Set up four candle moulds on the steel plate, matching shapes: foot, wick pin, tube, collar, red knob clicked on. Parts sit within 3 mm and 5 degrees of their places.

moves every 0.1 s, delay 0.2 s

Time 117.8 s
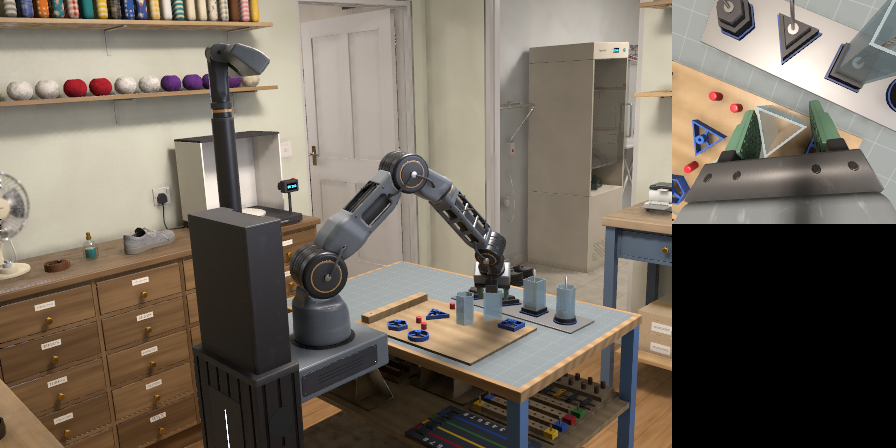C512 R604654687517582555595500470058e537556636

hold
R500500500500500500494
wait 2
R500489500
R501476502
R504463507
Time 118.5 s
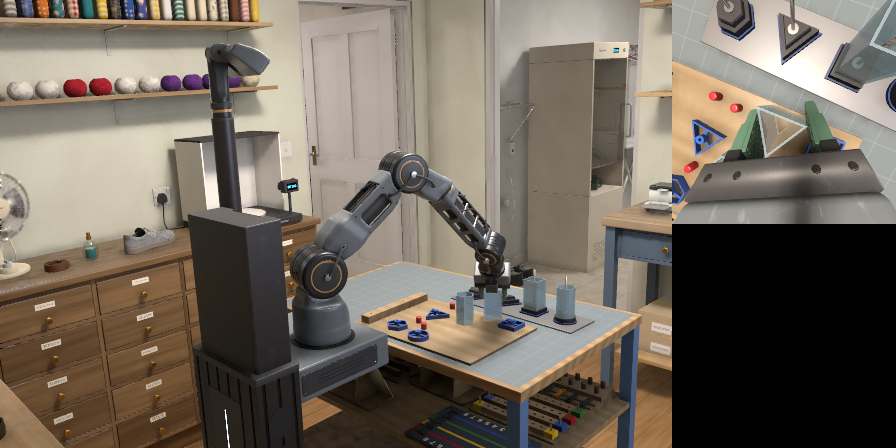C512 R604654687517582555595500470049e537556636

R509456514
R514455522500501500500
R518457528500502500500
R520462533500502500500
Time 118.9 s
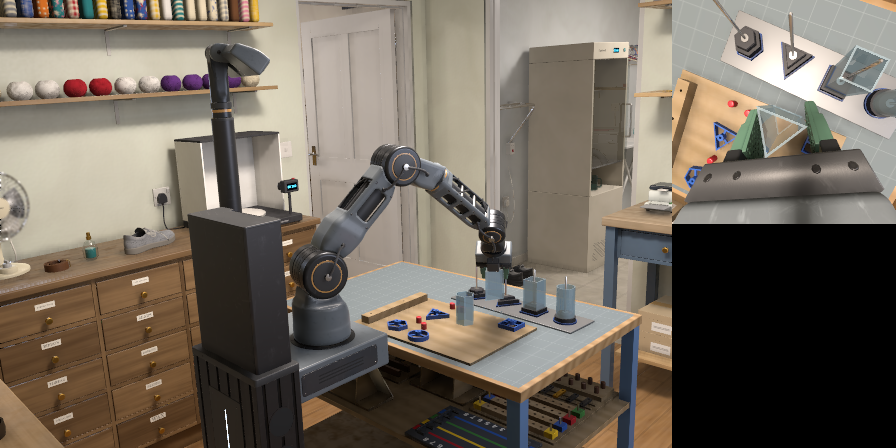C512 R607638691518582555595499470049e532551635

R522467536500503500500
R523473536501503500500
R522479534501503500500
R517491526
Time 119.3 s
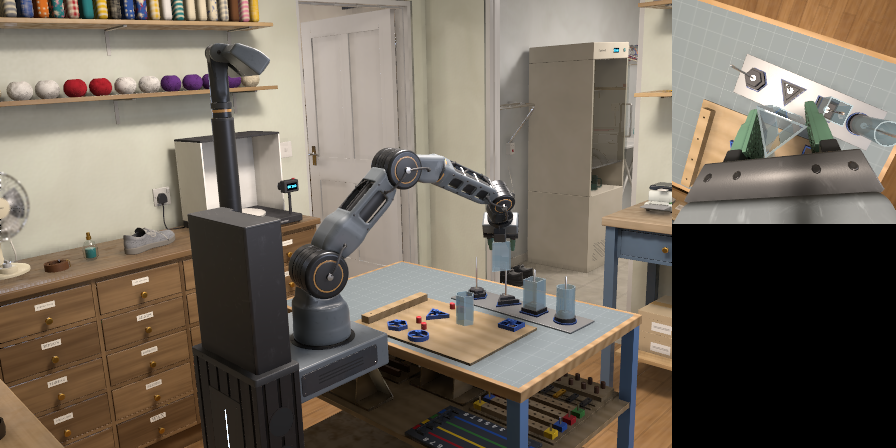C512 R617621707519582554594500466049e535556642

R512505519500502499500
R506523510
R503538503
R501547500
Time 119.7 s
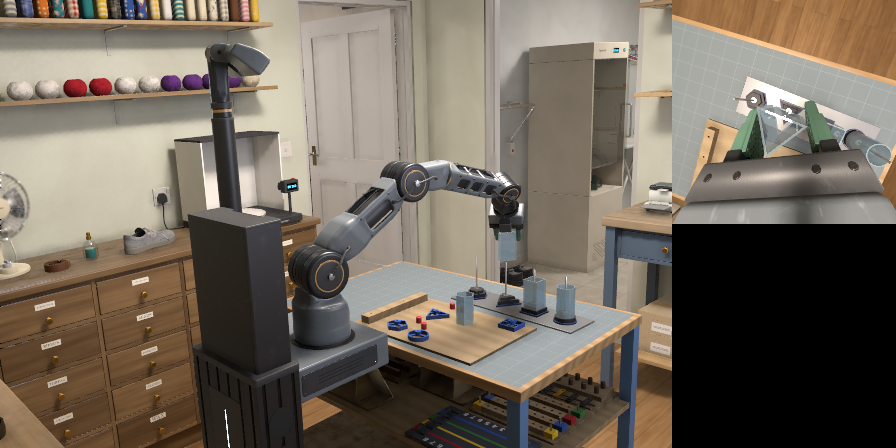C512 R622621716521582553593499464049e538563646

R500548499
R500540500
R500529500
R500516500
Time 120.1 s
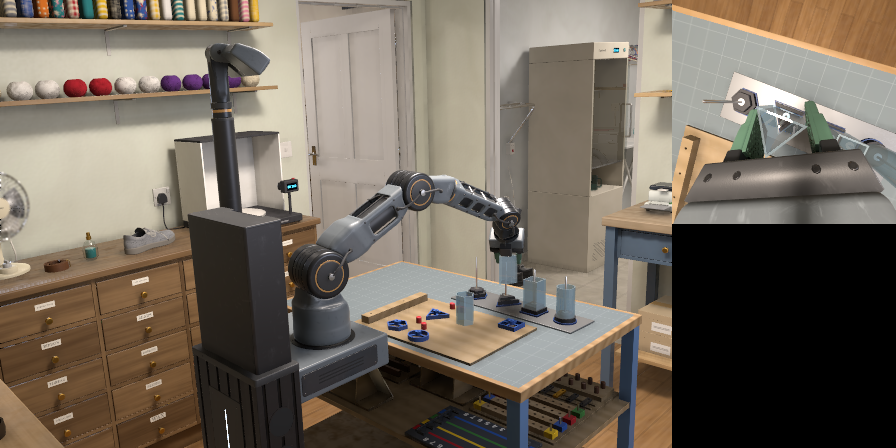C512 R622640716521582553593499464049e542569649

R499507499
hold
hold
hold
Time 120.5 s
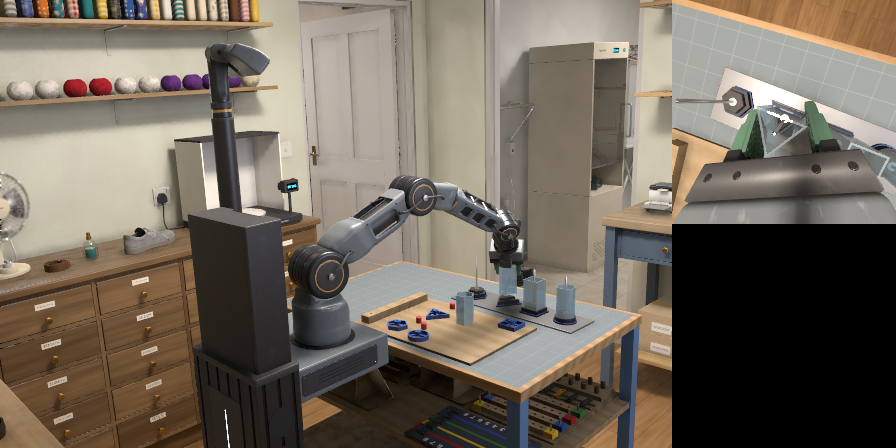C512 R622646716521582553593499464049e543573650

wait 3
R500503500
R500505500
R500506500
R500506500
R500506500
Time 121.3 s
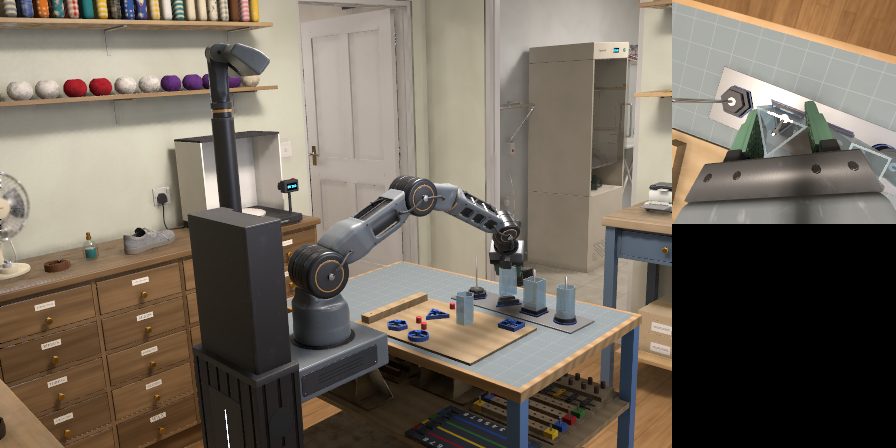C512 R622647716521582553593499464049e544573650

R500506500
R500504500
R500503500
hold
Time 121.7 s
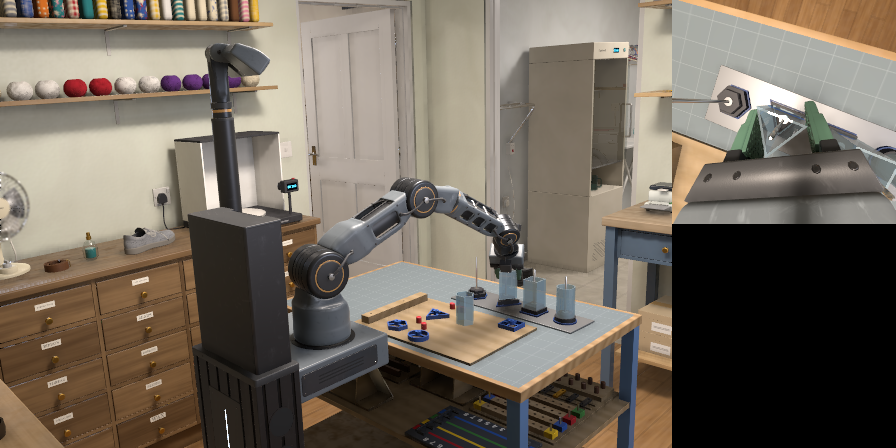C512 R622650716521582553593499464049e544574650

R500501500
hold
hold
R500501500500500500510
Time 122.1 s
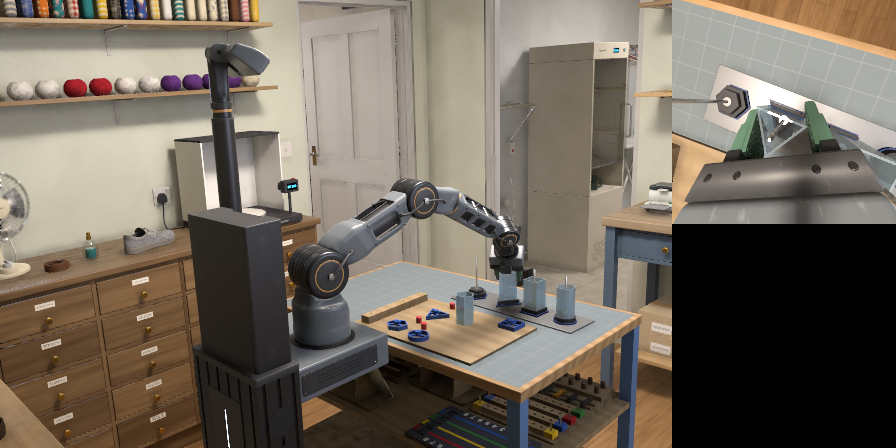C512 R622651716521582553593499464049e544575650

hold
hold
hold
hold
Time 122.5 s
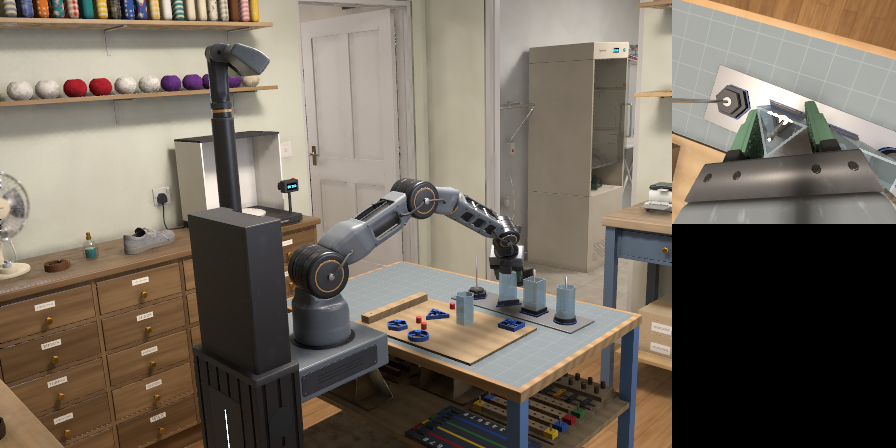C512 R622651716521582554593499464054e544575650

hold
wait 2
R500489500
R498478498
R490473491500499500500
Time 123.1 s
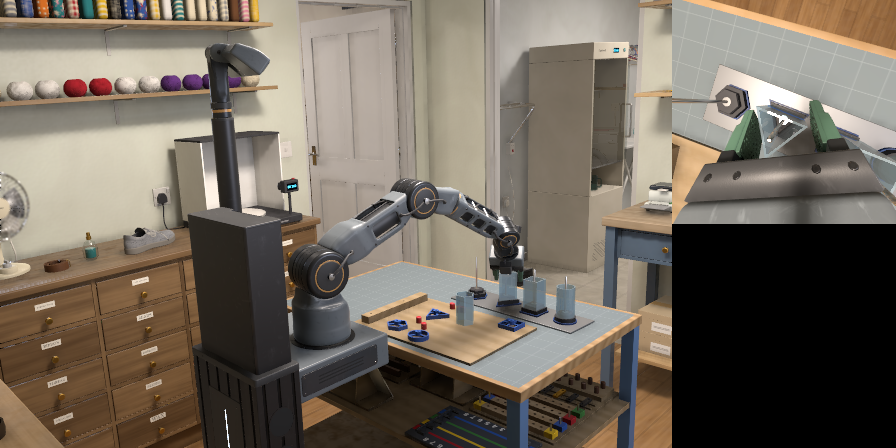C512 R622651716521582553593499464059e544575650

R481476483500498501497
R472481475500498500500
R464488468500498500500
R460495465500497500500
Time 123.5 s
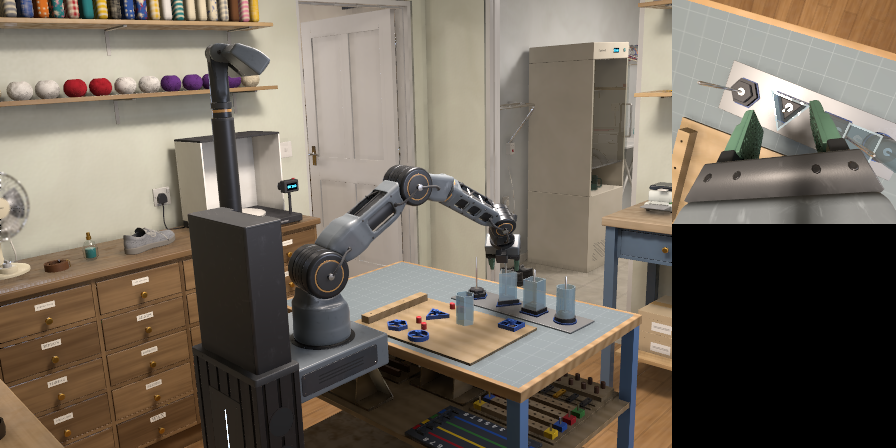C512 R617640711521582554594499465059e540566647

R459499465500497501500
R460503465500497501500
R460505465500497500500
R462509467
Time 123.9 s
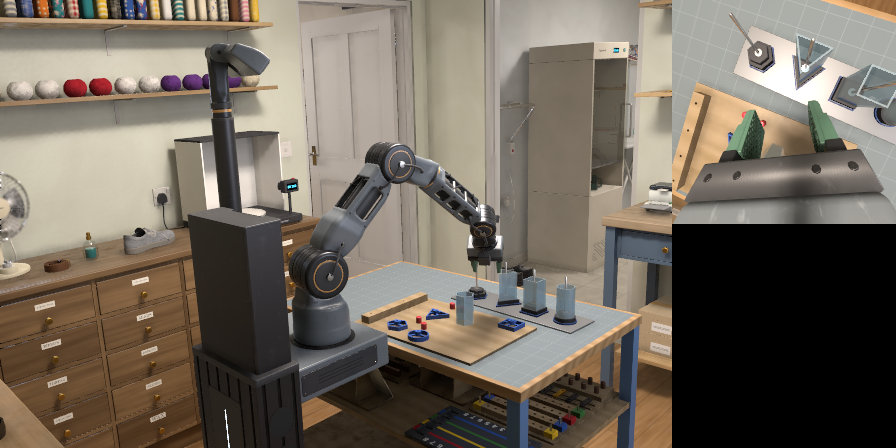C512 R600638696519581555595499468056e529550638

R466513470499498501500
R476517479499498501500
R486518488
R495513496
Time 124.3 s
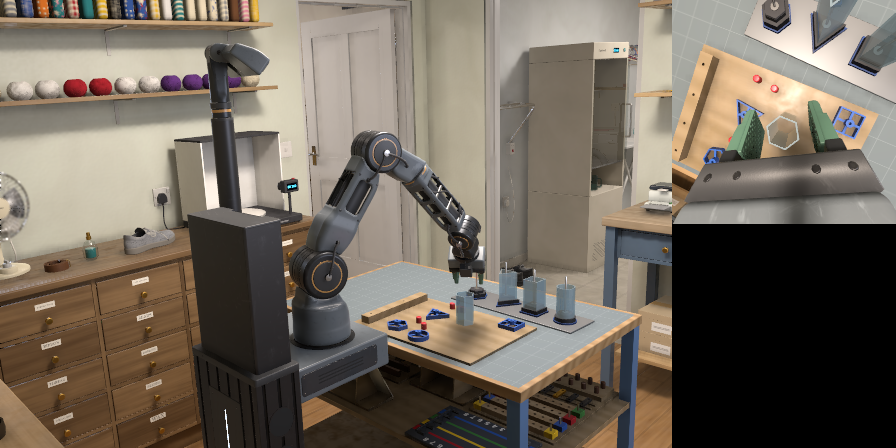C512 R585642683517582555596499471056e521542631

R499507499
hold
hold
hold
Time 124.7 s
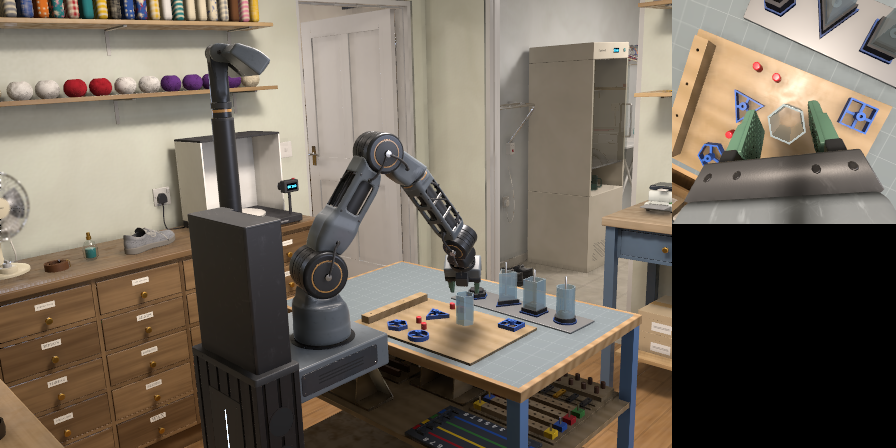C512 R583647681517582555596499472056e522542631

R500508500
R501516499
R501518499
R501515500
R500509500
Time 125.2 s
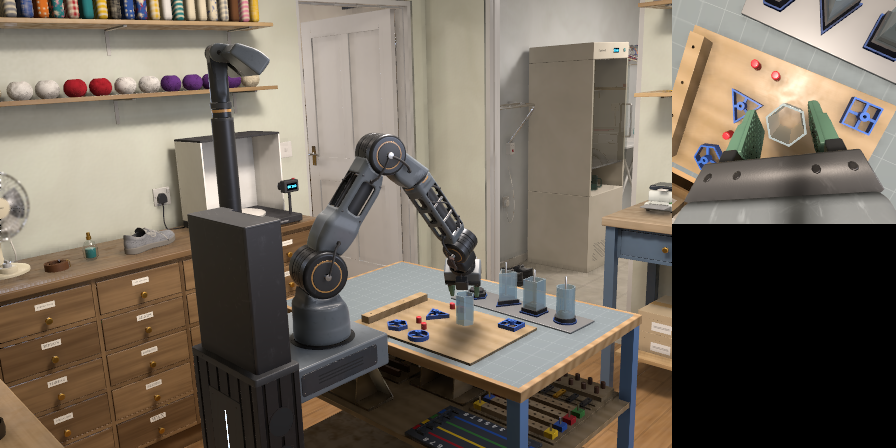C512 R583650681516582555596500472056e524544632

R500504500
hold
hold
R500500500
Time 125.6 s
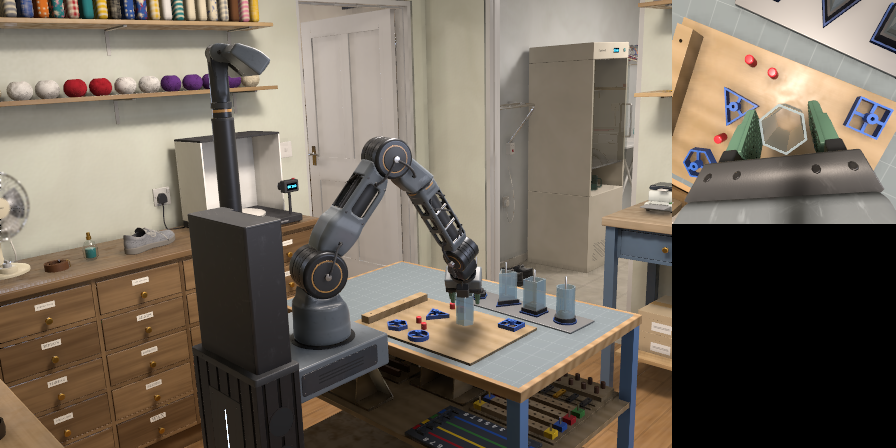C512 R583655681516582555596500472056e527546633

hold
R500500500500500500485
hold
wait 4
R500500500500500500493
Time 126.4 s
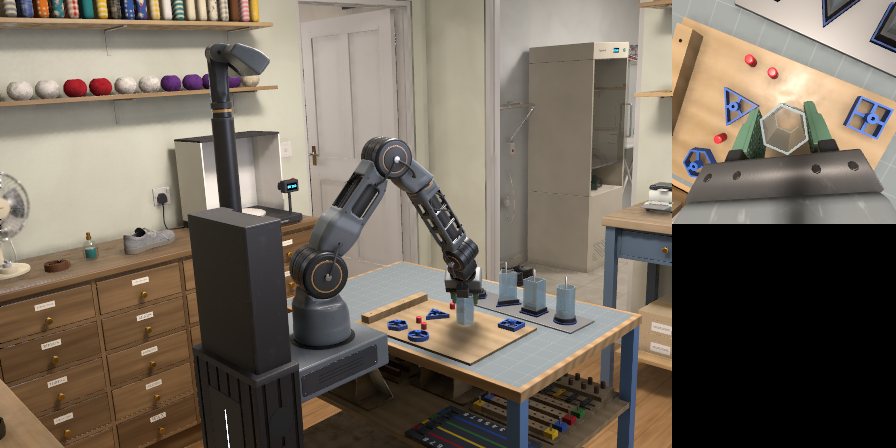C512 R583655681517582555596499472047e527546633

R500500500500500500504
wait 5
R500489500
R501478503
R503466511
R507461521
R510462530
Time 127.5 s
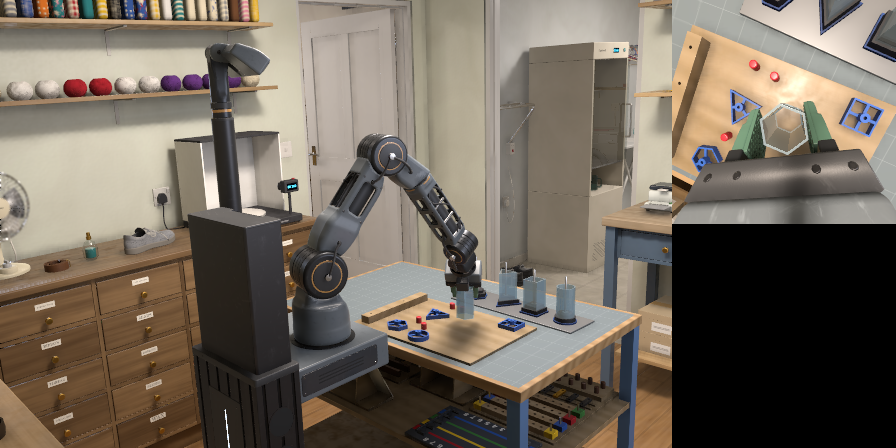C512 R583648682517582555596499472047e524544632

R512466535500501500500
R514471540
R515474543
R516477545500502500500
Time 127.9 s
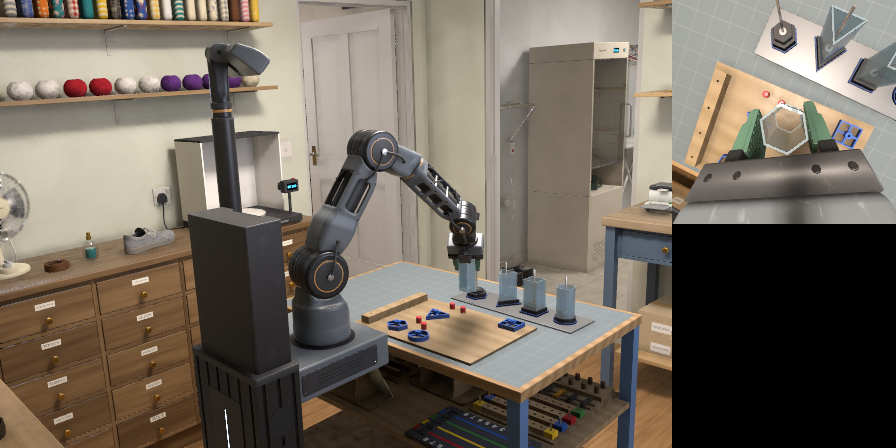C512 R588632695517582555596499471047e519541634

R516479545
R516481546501503500500
R516482546501503499500
R515487543501503499500
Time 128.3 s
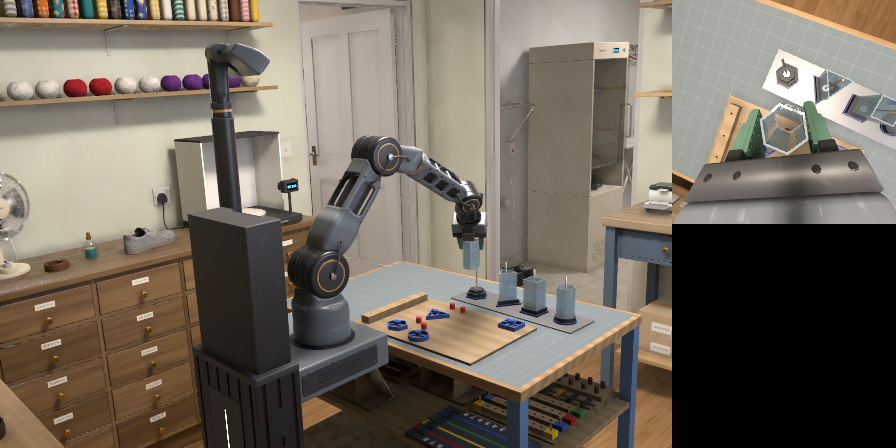C512 R594623715518582554595499470047e522546641

R514492539501503500500
R511502530
R507513519500501500500
R503528508
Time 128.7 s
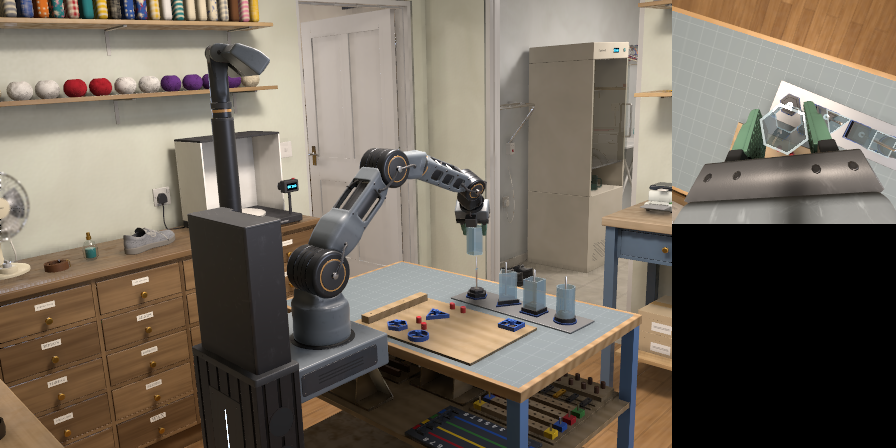C512 R601618733521582554594499465047e527555651

R501540502
R501546500
R500546500
R500537500
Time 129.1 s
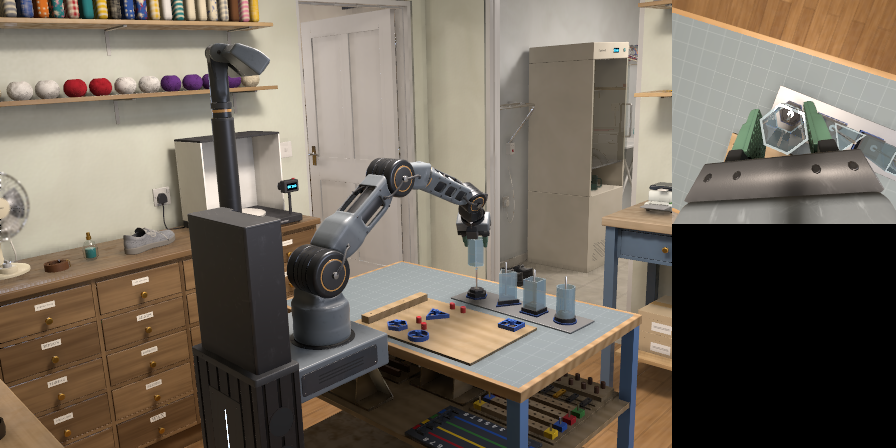C512 R602634736521582554594499465047e531563657

R500527499
R500514499
R500506499
R500501500
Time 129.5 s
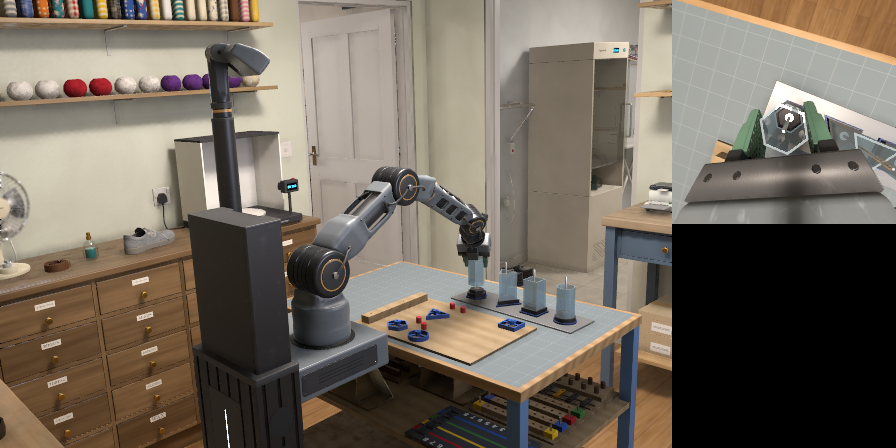C512 R602646736521582554594499465047e534568659

hold
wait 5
R500503500500501500500
R500506500
R500507500
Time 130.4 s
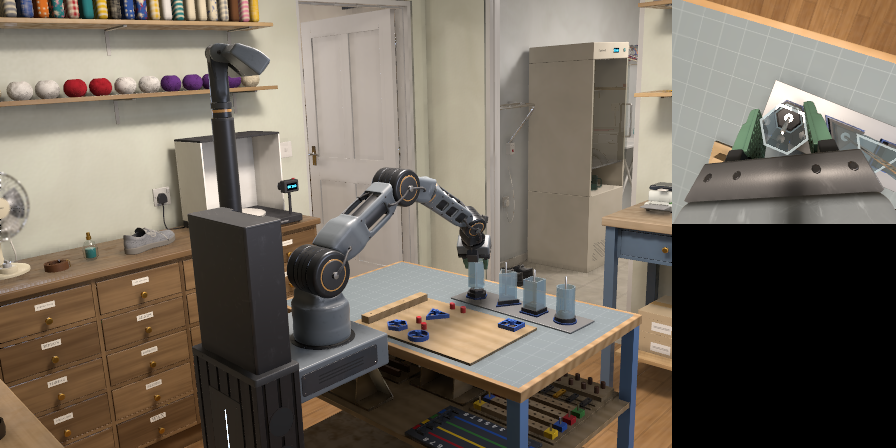C512 R602647736521582554594499465047e534568659

R500505500
R500505500
R500506500
R501505500
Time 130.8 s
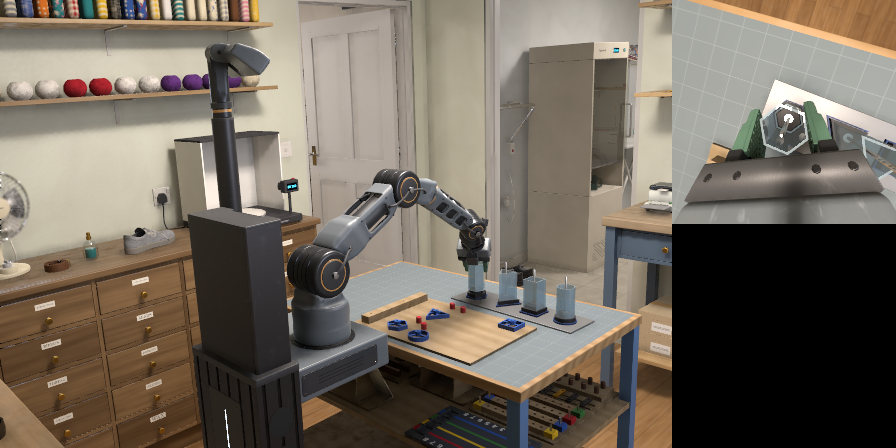C512 R602649736521582554593499464047e534569659

R501503500
hold
hold
R500501500500500500510
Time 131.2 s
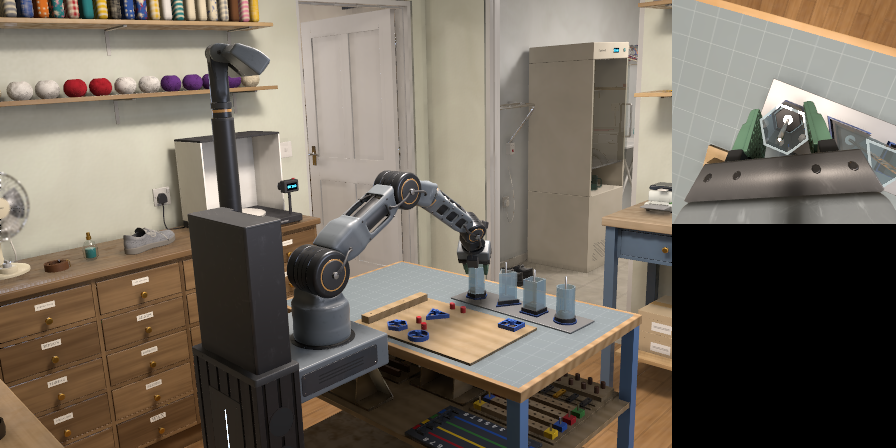C512 R602651736521582554593499464047e535571660

hold
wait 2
R500500500
hold
hold
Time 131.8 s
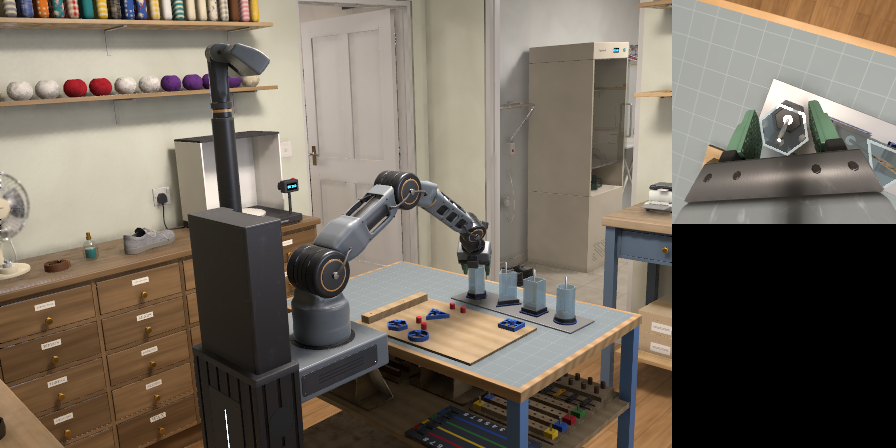C512 R602651736521582554593499464057e535571660

hold
R500489499
R498478498
R493471491500497499500
R487472483501494500510
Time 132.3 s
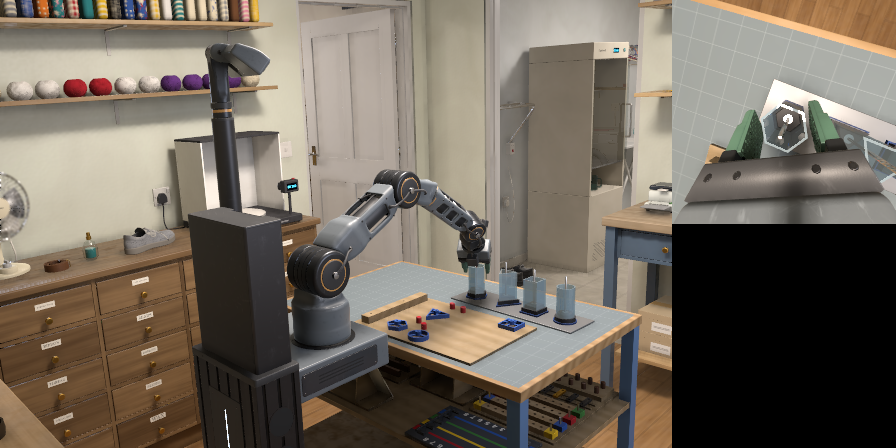C512 R602647736521582554593499464057e534568659

R480476472501490500500
R473485464501487500500
R469494460501485500500
R468501458501485500500
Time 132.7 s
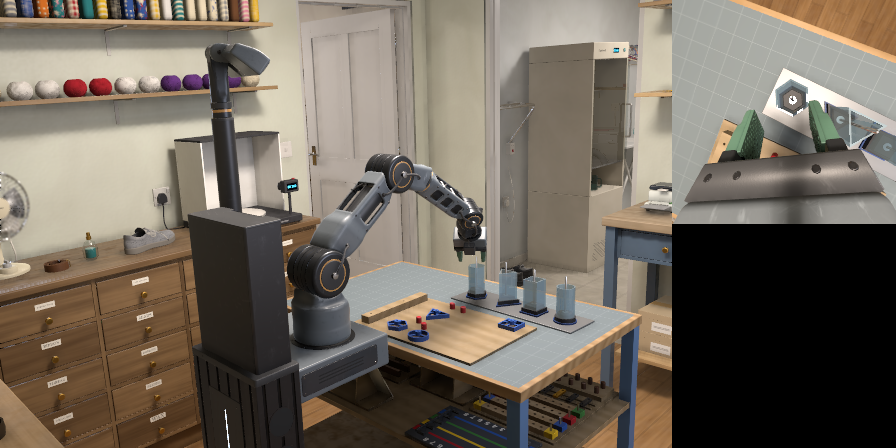C512 R595637727516581557597499474062e530558653

R468505456501485500500
R467508456501485501500
R468511458501485501500
R469512458501486501500
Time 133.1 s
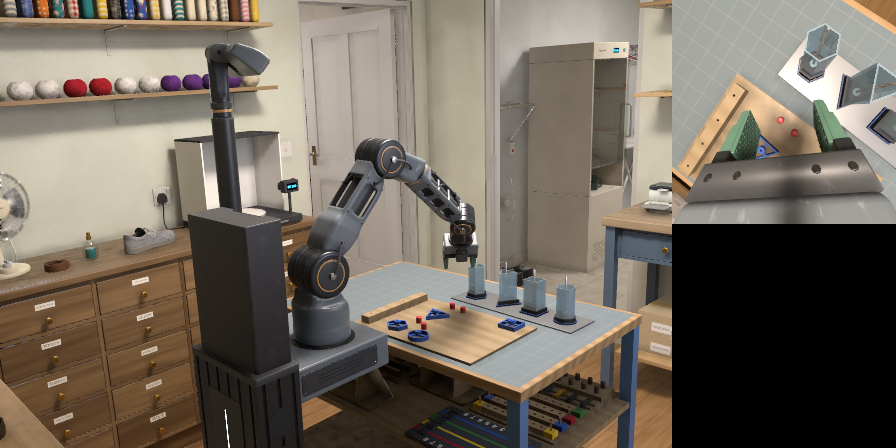C512 R582638709504580560600498496067e524547642

R468513457501486501500
R468514457501487501500
R468515457501487501500
R469515458501487501500
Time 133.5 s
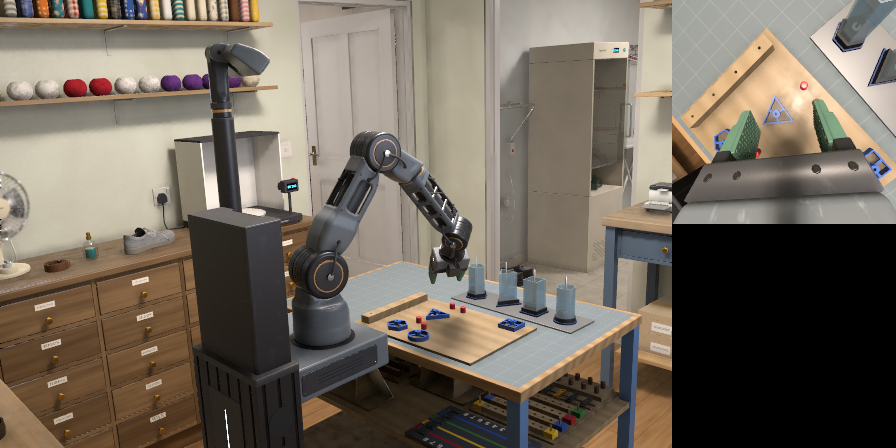C512 R568643691491579561599499516067e520542634

R469516458501487501500
R470518459501488500500
R472519461501490500500
R474521465500491501500
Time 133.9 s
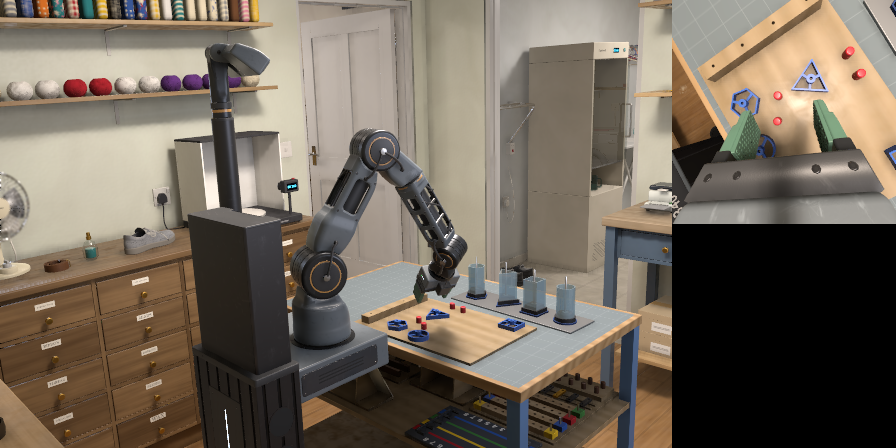C512 R555649673479577560594499534067e520540628

R481521474500493501500
R488519484500496501500
R495513493
R499507498
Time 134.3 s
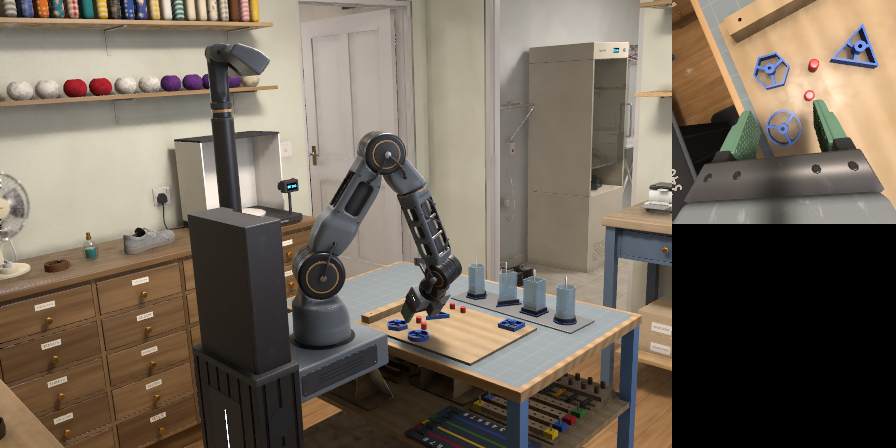C512 R546658660472577558590499544067e523542623

hold
hold
hold
R500508499
R500515499
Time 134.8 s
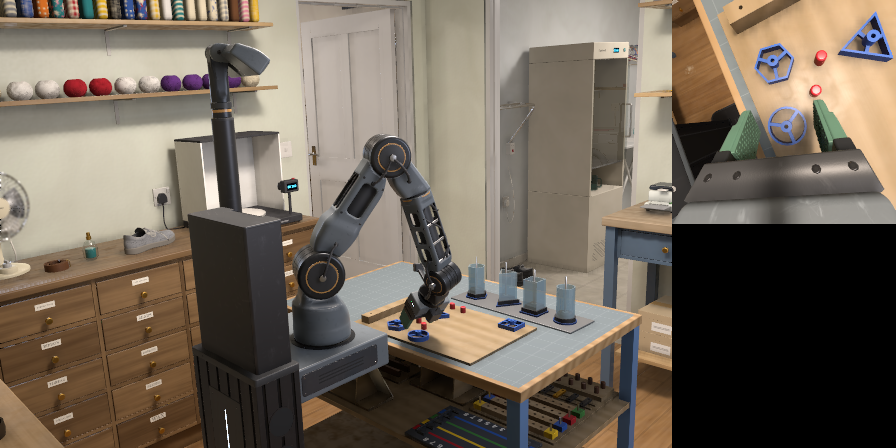C512 R545660659472577558589499545067e526544623

R501518499
R501515500
R500509500
R500504500
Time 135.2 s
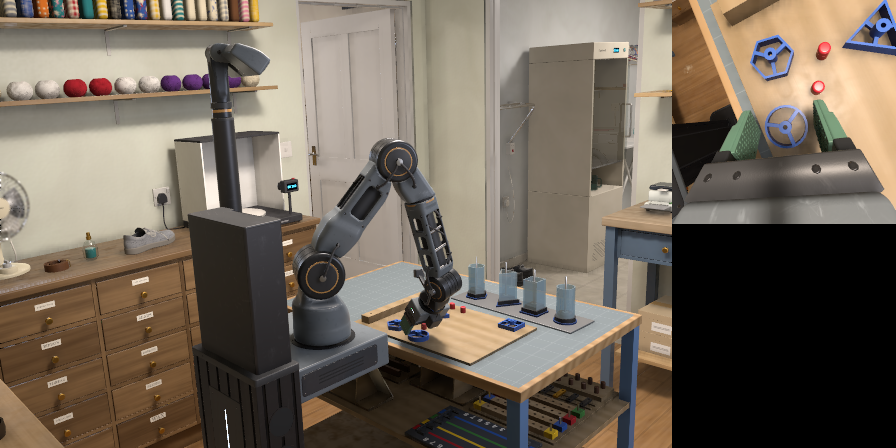C512 R545665658472577558589500545067e531547624

hold
hold
hold
R500500500500500500485
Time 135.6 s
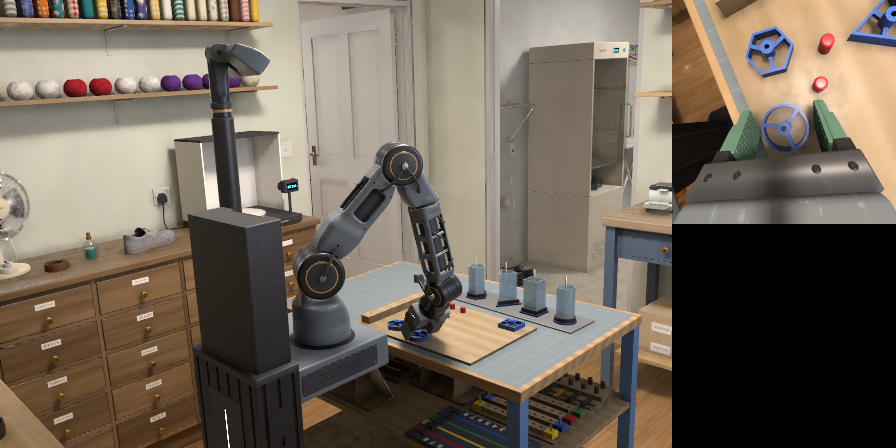C512 R545668658472577558589499545067e533549624

hold
hold
hold
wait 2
R500499500500500500494
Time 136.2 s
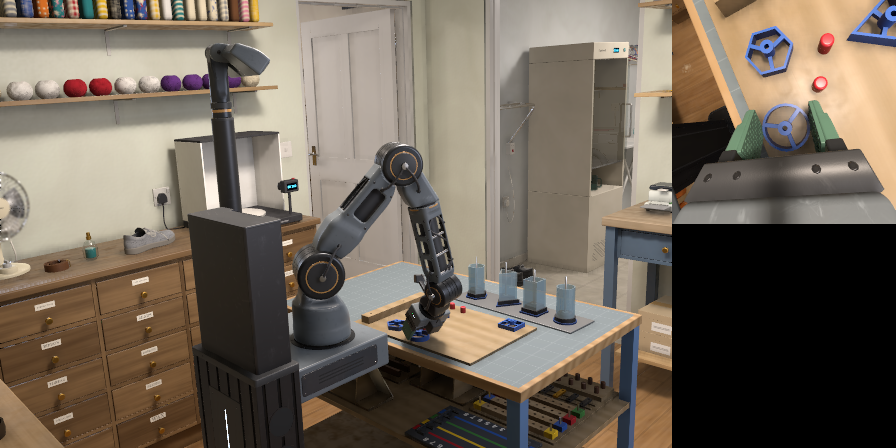C512 R545668658472577558589499545056e533549624

hold
R500500500
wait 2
R502490501
R507479501500503500500
R520472503500508500500
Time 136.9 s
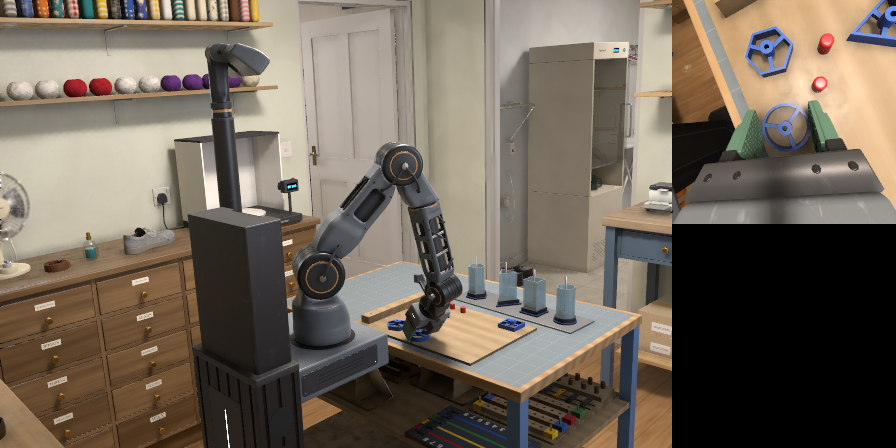C512 R545668658472577558589499545056e533549624

R533471505500513500500
R543473507500517500500
R547476508500519500500
R550479508500519500500
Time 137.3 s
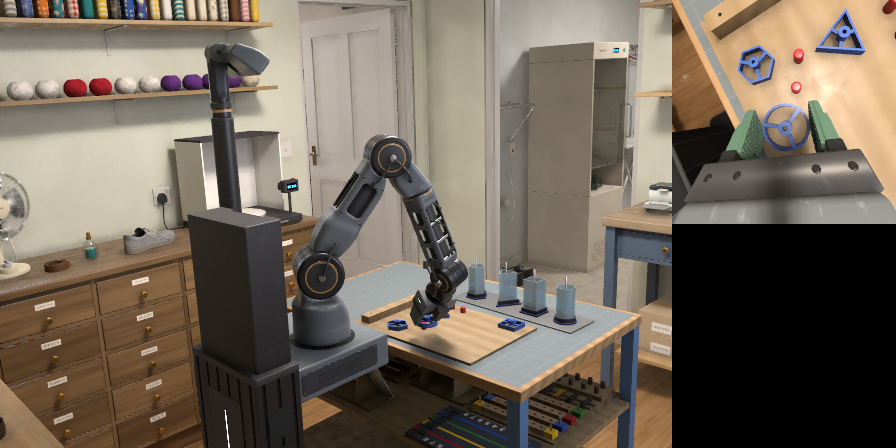C512 R553657660478577560594499535056e526543622

R550482508501518500500
R552483508501519500500
R553484508500519500500
R553484508500518499500
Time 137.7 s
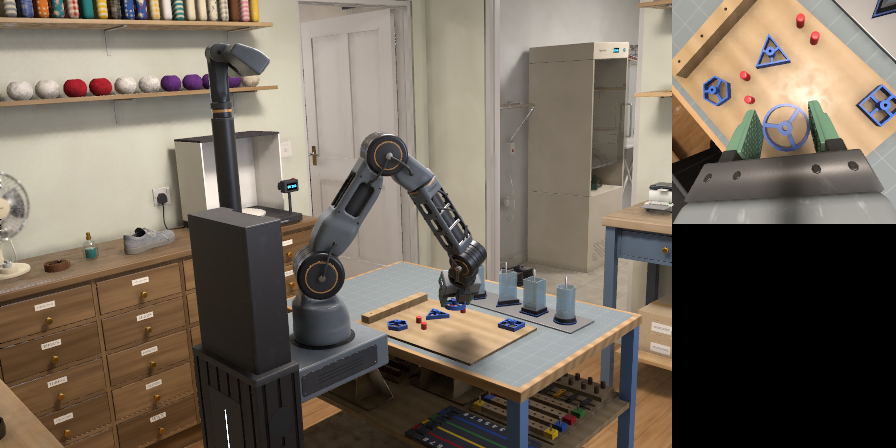C512 R574648663495576564600500508056e525542622

R554485508500519499500
R554486507500519500500
R554486507500518500500
R554487508500518499500
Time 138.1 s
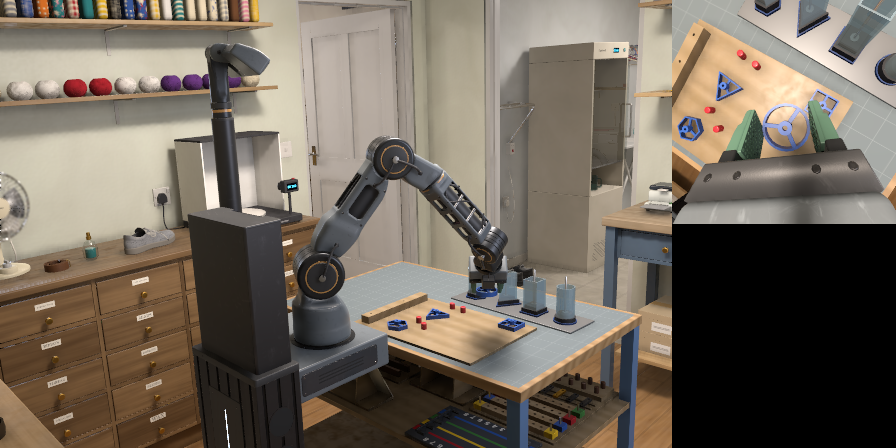C512 R597641666513576563598500480056e529545623

R555487508500518499500
R556488508500518499500
R556490507500518499500
R553493506500517500500
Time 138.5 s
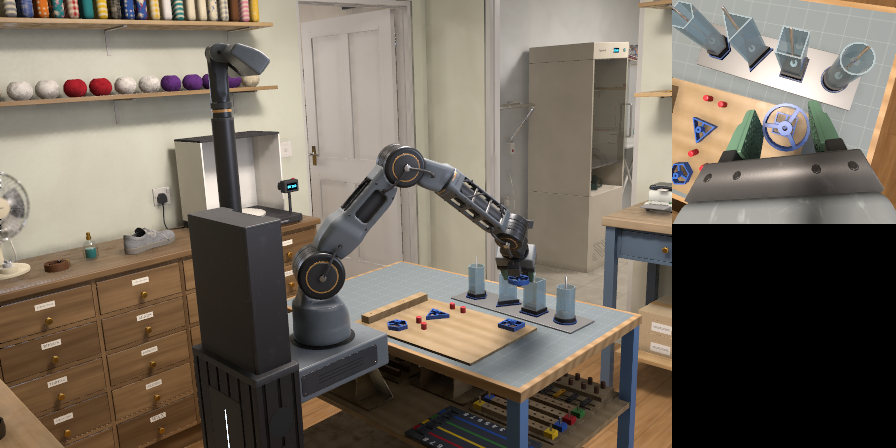C512 R620635669529576558589500455056e535551625

R548496506500515500500
R537502505499512499500
R525508504499508499500
R513508502500504499500
